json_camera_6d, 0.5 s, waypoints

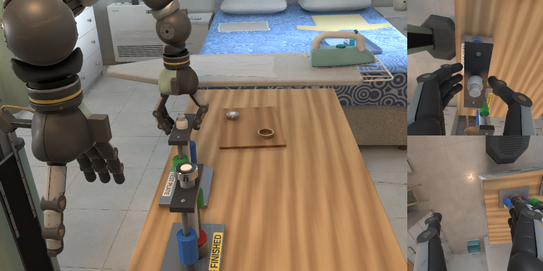R -162 91 559, 6 88 47, 19 -47 86, 126, tips 0 -75 145, 23 74 147, 0 74 147, -23 74 147. L -51 -28 1008, 6 88 48, 99 1 -13, 48, tips 0 34 144, 23 -32 146, 0 -32 147, -23 -32 147. Base. Camera 1494, -6 -88 -47
{"right": {"position": [-0.162, 0.091, 0.559], "rotation": [-0.979, -0.044, 0.197, 0.194, -0.474, 0.859], "gripper": 0.126, "thumb": [0.000, -0.075, 0.145], "index": [0.023, 0.074, 0.147], "middle": [0.000, 0.074, 0.147], "ring": [-0.023, 0.074, 0.147]}, "left": {"position": [-0.051, -0.028, 1.008], "rotation": [0.116, -0.478, 0.871, 0.992, 0.006, -0.129], "gripper": 0.048, "thumb": [0.000, 0.034, 0.144], "index": [0.023, -0.032, 0.146], "middle": [0.000, -0.032, 0.147], "ring": [-0.023, -0.032, 0.147]}, "base": [0.000, 0.000, 0.000]}

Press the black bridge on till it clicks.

{"right": {"position": [-0.162, 0.091, 0.559], "rotation": [-0.979, -0.044, 0.197, 0.194, -0.473, 0.859], "gripper": 0.126, "thumb": [0.000, -0.075, 0.145], "index": [0.023, 0.074, 0.147], "middle": [0.000, 0.074, 0.147], "ring": [-0.023, 0.074, 0.147]}, "left": {"position": [-0.052, -0.027, 1.007], "rotation": [0.116, -0.474, 0.873, 0.992, 0.013, -0.125], "gripper": 0.053, "thumb": [0.000, 0.038, 0.144], "index": [0.023, -0.035, 0.146], "middle": [0.000, -0.035, 0.147], "ring": [-0.023, -0.035, 0.147]}, "base": [0.000, 0.000, -0.001]}
